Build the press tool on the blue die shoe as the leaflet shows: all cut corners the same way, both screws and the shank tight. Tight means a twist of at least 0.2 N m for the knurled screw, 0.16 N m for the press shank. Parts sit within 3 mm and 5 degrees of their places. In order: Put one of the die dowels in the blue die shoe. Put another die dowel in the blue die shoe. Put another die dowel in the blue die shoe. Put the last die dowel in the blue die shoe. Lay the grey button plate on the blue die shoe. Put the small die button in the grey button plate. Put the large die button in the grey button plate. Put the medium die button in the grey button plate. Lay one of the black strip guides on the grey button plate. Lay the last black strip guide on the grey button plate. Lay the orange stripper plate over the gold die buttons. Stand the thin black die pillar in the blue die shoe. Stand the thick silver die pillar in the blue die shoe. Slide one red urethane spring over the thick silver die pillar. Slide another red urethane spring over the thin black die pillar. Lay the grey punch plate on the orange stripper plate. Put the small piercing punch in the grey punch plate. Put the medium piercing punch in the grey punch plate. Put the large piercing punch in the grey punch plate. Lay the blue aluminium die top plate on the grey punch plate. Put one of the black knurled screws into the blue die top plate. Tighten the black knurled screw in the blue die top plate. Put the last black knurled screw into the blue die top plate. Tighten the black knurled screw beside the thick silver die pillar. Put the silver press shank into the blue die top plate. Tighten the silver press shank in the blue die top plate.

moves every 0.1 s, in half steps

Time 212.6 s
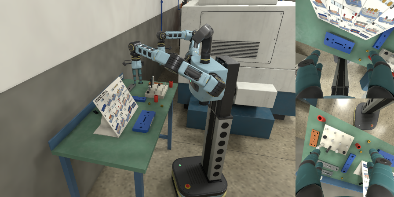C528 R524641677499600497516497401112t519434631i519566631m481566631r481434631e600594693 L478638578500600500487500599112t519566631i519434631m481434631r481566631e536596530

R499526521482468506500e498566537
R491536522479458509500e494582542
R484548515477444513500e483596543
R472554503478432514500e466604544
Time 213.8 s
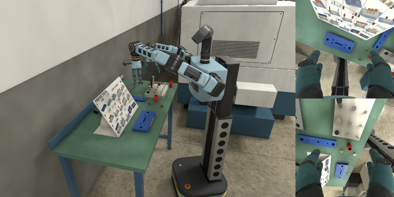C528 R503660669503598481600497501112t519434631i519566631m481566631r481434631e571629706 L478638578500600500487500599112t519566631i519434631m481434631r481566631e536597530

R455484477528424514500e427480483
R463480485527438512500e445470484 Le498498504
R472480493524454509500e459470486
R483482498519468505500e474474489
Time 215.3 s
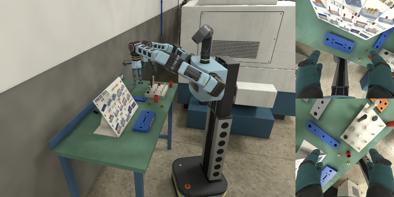C528 R495656667500600500591500541112t519434631i519566631m481566631r481434631e559623703 L478638579500600500487500599112t519566631i519434631m481434631r481566631e536597530

hold
hold
B501503498
B505514492
B511529483
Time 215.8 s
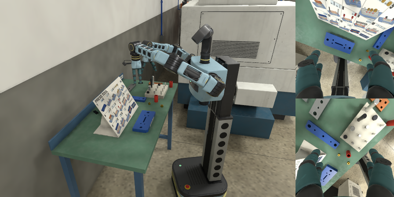C528 R496656667500600499592500540112t519434631i519566631m481566631r481434631e560623701 L478638578500600499489501599112t519566631i519434631m481434631r481566631e535597528

B517542476
R499496486503500500500 B520548473
B519546474
B515538478
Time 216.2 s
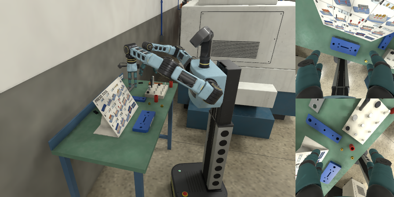C528 R496655652500600501594499533112t519434631i519566631m481566631r481434631e563623686 L471638565500600501496499600112t519566631i519434631m481434631r481566631e526597514

B509523486
hold
hold
R505500506
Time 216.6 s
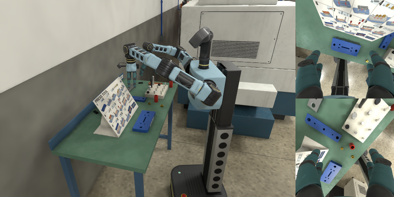C528 R498656652500600500595500531112t519434631i519566631m481566631r481434631e565623681 L471638566500600500498500600112t519566631i519434631m481434631r481566631e523597511

hold
hold
hold
hold
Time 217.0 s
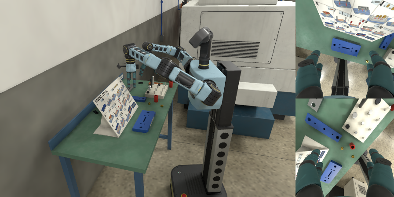C528 R497656651500600500595500531112t519434631i519566631m481566631r481434631e564623681 L470638565500600500498500600112t519566631i519434631m481434631r481566631e523597510

hold
hold
hold
hold
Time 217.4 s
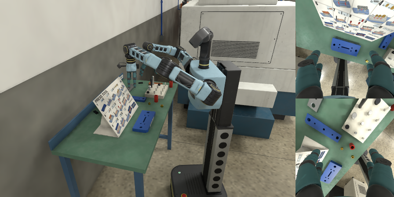C528 R497656652500600500595500531112t519434631i519566631m481566631r481434631e564623681 L471638565500600500498500600112t519566631i519434631m481434631r481566631e523597511

hold
R522526503500502500500t500504500i500495500m500496500r500504500
R543556510t500512500i500488500m500488500r500512500
R565586519500504500500t500512500
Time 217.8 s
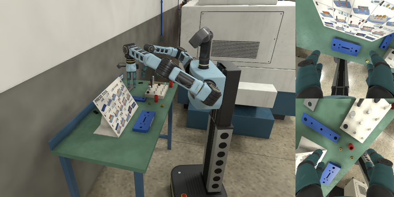C528 R501661653500600500595500530100t519442632i519559632m481559632r481441632e567626682 L470638565500600500498500600112t519566631i519434631m481434631r481566631e523597511

R574600521500506500500t500511500i500489500m500489500r500511500
R579606521500506500500t500511500i500489500m500490500r500510500
R580608519500506500500t500511500i500489500m500489500r500511500e599564495
R580610519500506500500t500511500i500489500m500489500r500511500e596562484
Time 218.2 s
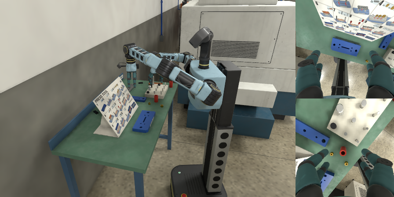C528 R514679657500600500596500527074t519456631i519546632m481547632r481453632e583636682 L471638565500600500498500600112t519566631i519434631m481434631r481566631e523597511

R579608521t500511500i500489500m500490500r500511500
R570596519500504500500t500511500i500489500m500489500r500511500
R559578515502504499500t500511500i500489500m500489500r500511500
R537548509t500512500i500489500m500489500r500511500
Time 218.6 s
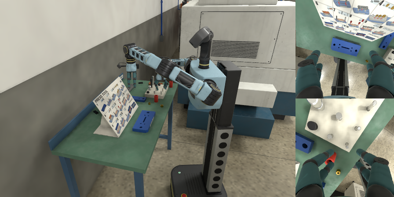C528 R525695660500600500597500525048t519469632i519534632m481534632r481466632e598644678 L471638565500600500498500600112t519566631i519434631m481434631r481566631e523597511

Rt500512499i500488499m500488499r500512499
R507506500500500500500t500506499i500488499m500487499r500513499
Rt500505500i500494500m500494500r500506500
R502498499i500495500m500495500r500505500
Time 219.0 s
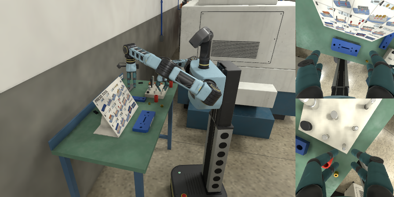C528 R526697660500600500597500524028t519478631i519523631m481523631r481477631e601644677 L470638565500600500498500600112t519566631i519434631m481434631r481566631e523597511

Rt500503499i500496499m500496499r500504499
R500510497t500504500i500495500m500495500r500505500
R501536494t500505499i500493498m500493498r500507498e493504500
R500550493t500514495i500480492m500480492r500520492
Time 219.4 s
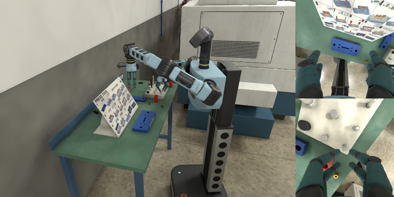C528 R526699660500600500597500524019t519482631i519518631m481519631r481482631e600644678 L471638565500600500498500600112t519566631i519434631m481434631r481566631e523597511

R501548494t500504499i500494498m500494498r500506498
R502530496t500509497i500486495m500485495r500514495
R503518498t500493503i500509504m500509504r500491504
Rt500493503i500509504m500509504
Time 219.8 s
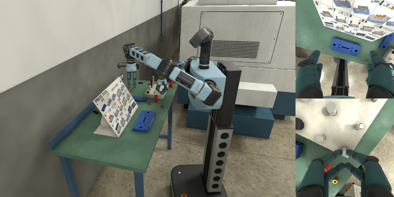C528 R526706660500600500597500524009t519486630i519512629m481509628r481490628e600644678 L471638565500600500498500600112t519566631i519434631m481434631r481566631e523597511

Rt500492503i500511505
Rt500497501i500505502r500495502
Rt500501500i500501500
Rt500507499i500492499m500496500r500504500
